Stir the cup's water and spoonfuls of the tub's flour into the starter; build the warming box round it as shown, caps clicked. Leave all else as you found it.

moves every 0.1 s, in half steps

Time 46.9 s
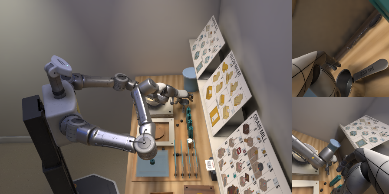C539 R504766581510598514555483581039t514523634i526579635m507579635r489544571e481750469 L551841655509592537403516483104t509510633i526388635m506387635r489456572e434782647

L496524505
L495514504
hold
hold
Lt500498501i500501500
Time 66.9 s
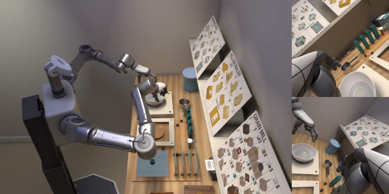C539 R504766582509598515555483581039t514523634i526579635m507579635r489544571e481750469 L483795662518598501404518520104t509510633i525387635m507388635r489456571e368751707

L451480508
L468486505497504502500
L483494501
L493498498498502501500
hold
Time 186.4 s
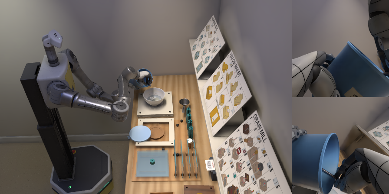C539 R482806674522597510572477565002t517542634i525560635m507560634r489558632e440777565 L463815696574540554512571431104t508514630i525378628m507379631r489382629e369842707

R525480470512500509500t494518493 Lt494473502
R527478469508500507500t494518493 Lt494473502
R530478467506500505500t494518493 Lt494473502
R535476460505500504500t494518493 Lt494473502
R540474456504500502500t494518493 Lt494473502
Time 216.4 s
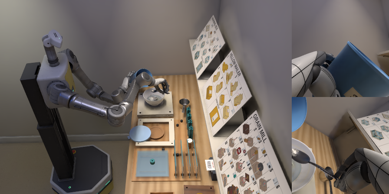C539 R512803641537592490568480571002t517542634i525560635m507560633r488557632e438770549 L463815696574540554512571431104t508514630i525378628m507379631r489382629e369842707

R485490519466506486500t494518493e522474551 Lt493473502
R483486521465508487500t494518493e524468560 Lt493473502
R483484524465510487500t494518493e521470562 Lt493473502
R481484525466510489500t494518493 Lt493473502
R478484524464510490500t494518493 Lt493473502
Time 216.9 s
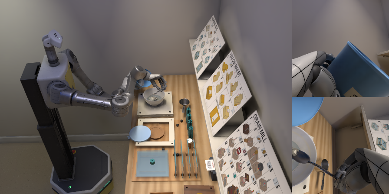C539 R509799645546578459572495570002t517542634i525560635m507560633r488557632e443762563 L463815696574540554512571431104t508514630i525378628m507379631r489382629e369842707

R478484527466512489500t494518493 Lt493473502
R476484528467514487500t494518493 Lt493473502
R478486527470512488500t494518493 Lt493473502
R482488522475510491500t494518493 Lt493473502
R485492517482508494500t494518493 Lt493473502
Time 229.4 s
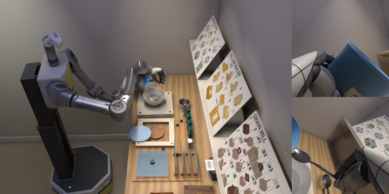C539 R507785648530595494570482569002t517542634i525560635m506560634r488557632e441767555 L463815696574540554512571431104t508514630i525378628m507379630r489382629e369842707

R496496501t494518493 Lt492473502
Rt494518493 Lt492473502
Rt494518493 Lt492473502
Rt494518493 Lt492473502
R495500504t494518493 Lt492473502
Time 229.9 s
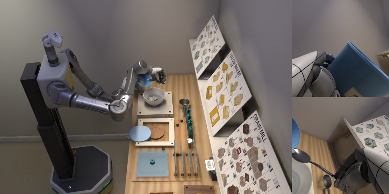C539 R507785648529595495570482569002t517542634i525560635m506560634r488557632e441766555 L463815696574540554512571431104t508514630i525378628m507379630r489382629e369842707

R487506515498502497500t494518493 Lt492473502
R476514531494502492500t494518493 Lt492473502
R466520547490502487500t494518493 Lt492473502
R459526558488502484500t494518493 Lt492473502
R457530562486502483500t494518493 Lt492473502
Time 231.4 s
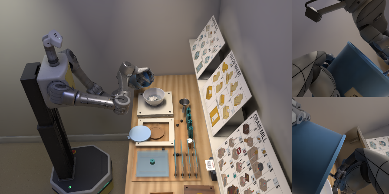C539 R488803677548585478569478569002t517542634i525560635m506560634r488557632e441779583 L463815696574540554512571431104t508514630i525378628m507379630r489382629e369842707

R482518519503500500500t494519493 Lt492473502
R487512513507500502500t494519492 Lt492473502
R494506505509500505500t494519492 Lt492473502
R497502500516498511500t494519492 Lt492473502
R499502496521498514500t494518493 Lt492473502
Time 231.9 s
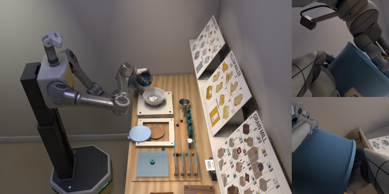C539 R485806680545588484570476567002t517542634i525560635m506560634r488557632e440783584 L463815696574541554512571431104t508514630i525378628m507379630r489382629e369842707

R501502494526498518500t494518493e494518469 Lt492473502
R502500493529498521500t494518493 Lt492473502
R504500489526498520500t494518493 Lt492473502
R506496485522496516500t494518493 Lt492473502
R510490477517496512500t494518493 Lt492473502
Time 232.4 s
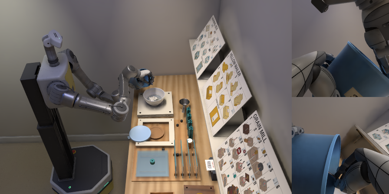C539 R486807679529595507573473563002t517542634i525560635m506560634r488557632e438788575 L463815696574540554512571431104t508514630i525378628m507379630r489382629e369842707

R514484469511496511500t494518493 Lt492473502
R515480468509496511500t494518493 Lt492473502
R517480466509496508500t494518493 Lt492473502
R522478463506498508500t494518493 Lt492473502
R526476459505498506500t494518493 Lt492473502
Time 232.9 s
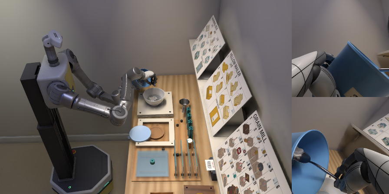C539 R491803670520597516573475563002t517542634i525560635m506560634r488557632e437786565 L463815696574540554512571431104t508514630i525378628m507379630r489382629e369842707

R530474454504498505500t494518493 Lt492473502
R530474451502498503500t494518493 Lt492473502
R532472453502498503500t494518493e501470466 Lt492473502
R530474454501498504500t494518493e501466466 Lt492473502
R530472454502498503500t494518493 Lt492473502
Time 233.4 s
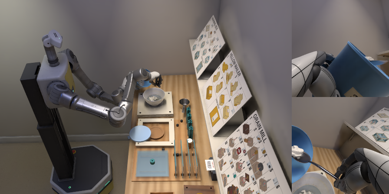C539 R499797659516597518573476564002t517542634i525560635m506560634r488557632e438778555 L463815696574540554512571431104t508514630i525378628m507379630r489382629e369842707

R528474455502498503500t494518493 Lt492473502
R516484472t493518493 Lt492473502i499515504
Rt493518493 Lt492473502
R498496501t493518493 Lt492473502
Rt493518493 Lt492473501
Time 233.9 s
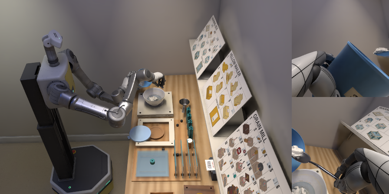C539 R504794652514597520573477565002t517542634i525560635m506560634r488557632e437775551 L463815696574540554512571431104t508514630i525378628m507379630r489382629e369842707

Rt493518493 Lt492473501
Rt493518493 Lt492473501
Rt493518493 Lt492473501r501510503
R504500489499500498500t493518493 Lt492473501
R518502471495500496500t493518493 Lt492473501
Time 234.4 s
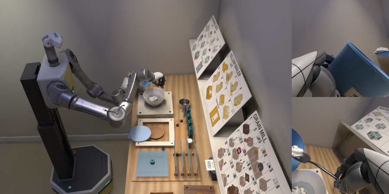C539 R504794651514597519573477565002t517542634i525560635m506560634r488557632e437775550 L463815696574540554512571431104t508514630i525378628m507379630r489381629e369842707

R528510461491500495500t493518493 Lt492473501r500509502
R528520461488500491500t493518493 Lt492474501
R523526467485500487500t493518493 Lt492474501
R516526475481500485500t493518493 Lt492474501r501510503
R506520488478500482500t493518493 Lt492474501r501511503
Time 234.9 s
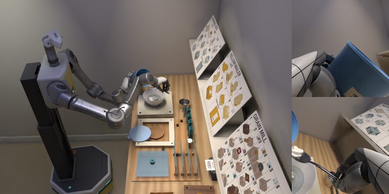C539 R512800641523597507570478568002t517542634i525560635m506560634r488557632e436775547 L463815696574540554512571431104t508513631i525377628m507379630r489381629e369842707

R494516502476500478500t493518493 Lt492474501
R489510511473500475500t493518493 Lt492474501r501509502
R487506513475498474500t493518493 Lt492474501
R485500514481494472500t493518493 Lt492474501
R484496512485490468500t493518493 Lt492474501r500510503
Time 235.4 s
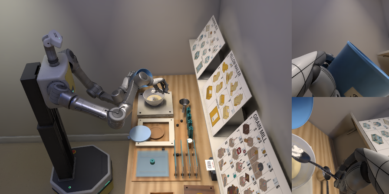C539 R512802642546588486564478574002t517542634i525560635m506560634r488557632e436777551 L463815696574540554512571431104t508513630i525377628m507379630r489381629e369842707

R483494511489488466500t493518493 Lt492474501i500516505r500511503
R483494511491486466500t493518493 Lt492474501
R483492514490486467500t493518493 Lt492474501m501514502r501510503
R484490515488484469500t493518493 Lt492474501
R482488519488482469500t493518493e494512495 Lt492474501
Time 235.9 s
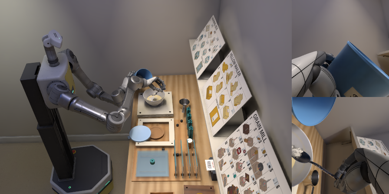C539 R509799645572568486545469584002t517542634i525560635m506560634r488557632e434784549 L463815696574540554512571431104t508513630i525377628m508379630r489381629e369842707

R479490519489482470500t493518493e494510492 Lt492474501m500514502
R479488516491484472500t493518493 Lt492474501
R483490514492484476500t493518493 Lt492474501
R489490511494488482500t493518493 Lt492474501
R492494509496492488500t493518493 Lt492474501
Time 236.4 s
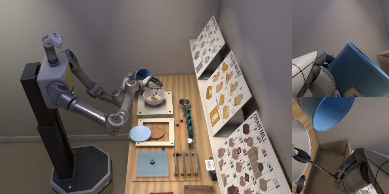C539 R505796649588547492525469592002t517542634i525560635m506560634r488557632e432786547 L463815696574540554512571431104t508513630i525377628m508379630r489381629e369842707

R494496505497496492500t493518493 Lt492474501
R496498501498498497500t493518493r501497498 Lt492474501
Rt493518493 Lt492474501
Rt493518493 Lt492474501
Rt493518493 Lt492474501
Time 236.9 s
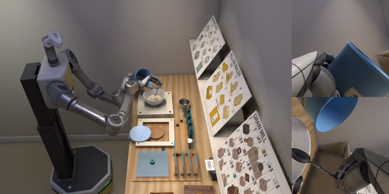C539 R505796650589544493522470593002t517542634i525560635m506560634r489557631e432787546 L463815696574540554512571431104t508513630i525377628m508379630r489381629e369842707

Rt493518493 Lt492474501
Rt493518493 Lt492474501
R499504498504500502500t493518493 L497498502498500497500t492474501
R504516495508500507500t493518493 L492498506492500493500t493474501
R507526489510502510500t493518493 L487498510487500490500t493474501
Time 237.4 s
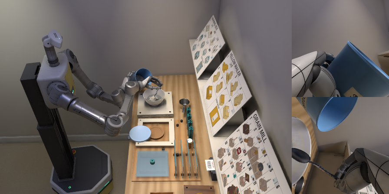C539 R505798650588547495523468592002t517542634i525560635m506560634r489557631e431788546 L462815697575540553513569429104t508513631i525377628m508379630r489381629e368843707

R509532488513502510500t493518493 L485496514483500485500t493474501
R505534494513502510500t493518493 L484496518478498482500t493474501
R500534503508500507500t493518493 L482498522474498480500t493474501
R496528511504500502500t493518493 L480498523472500476500t493474501m499514502
R492524516t493518493 L479498522473500475500t493474501
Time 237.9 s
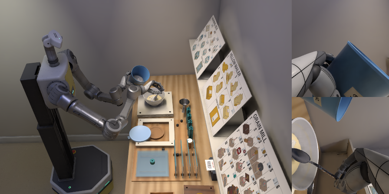C539 R507807649585553498526462589002t517542634i525560635m506560634r489557631e427796546 L459815701581538545523551417104t508513631i525377628m508379630r489381629e362845706

R483514514500500500500t493518493r500498499 L477500523473500475500t493474501
R471506505t493518493e497504500 L480500523472500476500t493474501m500514502e478504504
R467500493t493518493 L480498523473498478500t493474501
R470498475t493518493 L479498522473498478500t493474501
R482498464t493518493 L481500518476500478500t493474501
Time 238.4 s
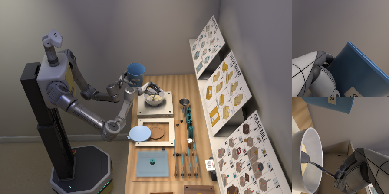C539 R501810648584553498526462588002t517542634i525560635m506560634r489557631e425798544 L454815707589530535531517407104t508513631i525377628m507378630r489381629e355847706

R494496459t493518493 L484498515480500480500t493474501
R509498463t493518493 L487498513483498485500t493474501
R524498469t493518493 L492498509488498491500t493474501
R531498478t493518493 L494498505494500495500t493474501
R535498490t493518493 Lt493474501
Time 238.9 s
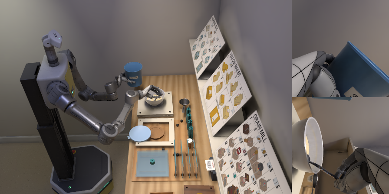C539 R503810640584554498526462589002t517542634i525560635m506560634r489557631e422796538 L452815710592524532532500405104t508513631i525377628m507378630r489381629e350848706

R535496506t493518493 L497498502t493474501
R530496519t493518493e519492528 Lt493474501
R522498528t493518493 Lt493474501
R511496534t493518493 Lt493474501
R498496537t493518493 Lt493474501
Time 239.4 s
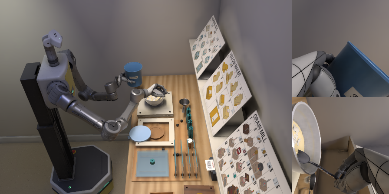C539 R512810644584554498527462588002t517542634i525560635m506560634r489557631e426795544 L452815710592523531532500405104t508513631i525377628m507378630r489381629e350848706

R484498535t493518493 Lt493474501
R474498528t493518493 Lt493474501
R468496517t493518493 Lt493474501
R465496507t493518493 Lt493474501
R466498496t493518493 Lt493474501i499517504
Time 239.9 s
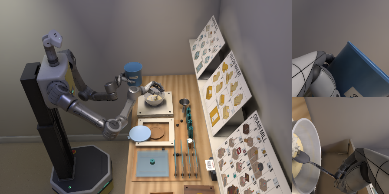C539 R507810650584553498526462589002t517542634i525560635m506560634r489557631e427798548 L452815710592523531532500405104t508513631i525377628m507378630r489381629e350848706

R471498485t493518493 Lt493474501
R477498477t493518493m500497499e492496476 Lt493474501
R488498471t493518493e492492473 Lt493474502i499517505
R497498470t493518493e492494476 Lt493474501
R506498472t493518493e494494479 Lt493474501
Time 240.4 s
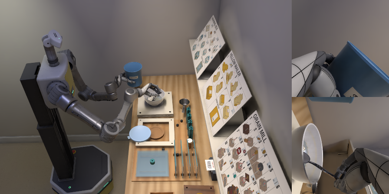C539 R502810644585553498526462588002t517542634i525560635m506560634r489557631e424797541 L452815710592523531532500405104t508513631i525377628m507378630r489381629e350848706

R514498479t493518493 Lt493474502r500510502
R522498486t493518493 Lt493474502
R525498496t493518493 Lt493474502
R524498504t493518493 Lt493474502
R520496512t493518493 Lt493473502r501511503
